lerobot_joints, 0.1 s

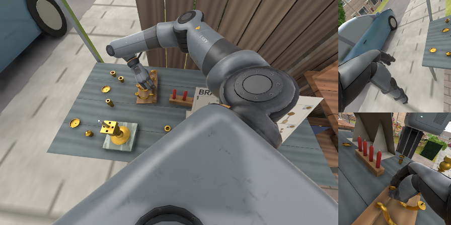R joints 76 43 -89 68 123 -108 -113, 494 -232 68, -26 -30 -92, -92 38 14, 16, tips 17 31 123, 25 63 125, 6 63 125, -13 40 66. L joints -32 72 75 125 96 -97 13, 346 498 409, 0 0 -100, -100 0 0, 96, tips 17 13 122, 29 -106 123, 6 -107 125, -18 -107 121. Torso joints 594. Base. Head -39 64. Camera 98 -38 588, 34 -27 -90, -63 -78 0
{"right_j1.pos": 75.7, "right_j2.pos": 42.6, "right_j3.pos": -89.4, "right_j4.pos": 68.0, "right_j5.pos": 123.5, "right_j6.pos": -108.2, "right_j7.pos": -112.7, "right_grip.pos": 17, "right_thumb_x.pos": 17.3, "right_thumb_y.pos": 30.7, "right_thumb_z.pos": 123.5, "right_index_x.pos": 25.0, "right_index_y.pos": 63.3, "right_index_z.pos": 124.8, "right_middle_x.pos": 5.6, "right_middle_y.pos": 63.4, "right_middle_z.pos": 124.6, "right_ring_x.pos": -13.1, "right_ring_y.pos": 40.3, "right_ring_z.pos": 66.4, "left_j1.pos": -32.3, "left_j2.pos": 72.2, "left_j3.pos": 75.4, "left_j4.pos": 124.7, "left_j5.pos": 95.5, "left_j6.pos": -97.2, "left_j7.pos": 12.9, "left_grip.pos": 100, "left_thumb_x.pos": 16.8, "left_thumb_y.pos": 12.7, "left_thumb_z.pos": 121.9, "left_index_x.pos": 29.1, "left_index_y.pos": -106.0, "left_index_z.pos": 123.5, "left_middle_x.pos": 5.6, "left_middle_y.pos": -106.9, "left_middle_z.pos": 124.6, "left_ring_x.pos": -18.0, "left_ring_y.pos": -107.0, "left_ring_z.pos": 121.0, "t1.pos": 594.2, "forward.pos": 0.0, "left.pos": 0.0, "turn_left.pos": 0.0, "pan.pos": -38.8, "tilt.pos": 64.1}

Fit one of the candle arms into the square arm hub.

{"right_j1.pos": 75.6, "right_j2.pos": 42.5, "right_j3.pos": -89.4, "right_j4.pos": 67.8, "right_j5.pos": 123.5, "right_j6.pos": -108.2, "right_j7.pos": -112.8, "right_grip.pos": 7, "right_thumb_x.pos": 16.3, "right_thumb_y.pos": 35.6, "right_thumb_z.pos": 123.5, "right_index_x.pos": 24.0, "right_index_y.pos": 57.6, "right_index_z.pos": 124.8, "right_middle_x.pos": 5.6, "right_middle_y.pos": 58.2, "right_middle_z.pos": 124.6, "right_ring_x.pos": -13.1, "right_ring_y.pos": 40.3, "right_ring_z.pos": 66.5, "left_j1.pos": -32.3, "left_j2.pos": 72.3, "left_j3.pos": 75.4, "left_j4.pos": 124.7, "left_j5.pos": 95.5, "left_j6.pos": -97.2, "left_j7.pos": 12.9, "left_grip.pos": 100, "left_thumb_x.pos": 16.8, "left_thumb_y.pos": 12.7, "left_thumb_z.pos": 121.9, "left_index_x.pos": 29.1, "left_index_y.pos": -106.0, "left_index_z.pos": 123.5, "left_middle_x.pos": 5.6, "left_middle_y.pos": -106.9, "left_middle_z.pos": 124.6, "left_ring_x.pos": -18.0, "left_ring_y.pos": -107.0, "left_ring_z.pos": 121.0, "t1.pos": 594.0, "forward.pos": 0.0, "left.pos": 0.0, "turn_left.pos": 0.0, "pan.pos": -38.8, "tilt.pos": 64.1}
